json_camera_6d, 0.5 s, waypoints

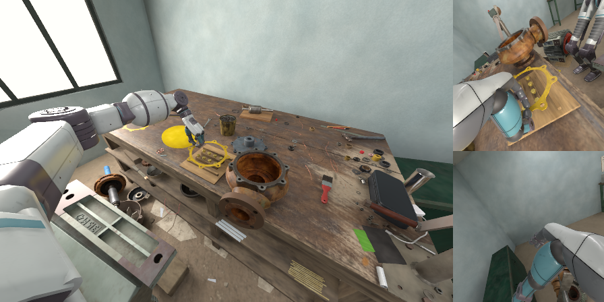R 727 -25 83, 65 7 75, 64 47 -61, 119, tips 21 -14 152, 30 130 154, 6 130 155. L -169 -29 850, -1 79 61, -84 -35 43, 0, tips 24 -45 133, 28 -68 136, 9 -54 82. Base. Head 32 38. Camera 571, 0 -79 -61
{"right": {"position": [0.727, -0.025, 0.083], "rotation": [0.400, -0.879, -0.260, 0.642, 0.471, -0.605], "gripper": 0.119, "thumb": [0.021, -0.014, 0.152], "index": [0.030, 0.130, 0.154], "middle": [0.006, 0.130, 0.155]}, "left": {"position": [-0.169, -0.029, 0.850], "rotation": [-0.549, 0.504, -0.666, -0.835, -0.346, 0.427], "gripper": 0.000, "thumb": [0.024, -0.045, 0.133], "index": [0.028, -0.068, 0.136], "middle": [0.009, -0.054, 0.082]}, "base": [0.000, 0.000, 0.000], "head": [0.564, 0.661]}

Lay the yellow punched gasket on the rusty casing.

{"right": {"position": [0.727, -0.025, 0.083], "rotation": [0.400, -0.879, -0.260, 0.642, 0.471, -0.605], "gripper": 0.119, "thumb": [0.021, -0.014, 0.152], "index": [0.030, 0.130, 0.154], "middle": [0.006, 0.130, 0.155]}, "left": {"position": [-0.169, -0.036, 0.845], "rotation": [-0.550, 0.502, -0.667, -0.835, -0.345, 0.429], "gripper": 0.000, "thumb": [0.025, -0.049, 0.131], "index": [0.028, -0.064, 0.133], "middle": [0.009, -0.055, 0.081]}, "base": [0.000, 0.000, 0.000], "head": [0.563, 0.661]}
